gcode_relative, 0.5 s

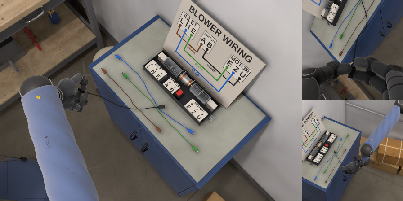R 699 -263 170, 52 7 -85, -79 -36 -50, 3, tips 0 -14 158, 15 11 159, -15 13 160. Base. Camera 536 -736 1184, 28 23 -93, 64 -77 0

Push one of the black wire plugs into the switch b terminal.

G91 G1 X84.1 Y-65.6 Z-18.9 A-18.5 B-17.9 C3.4 S0.0
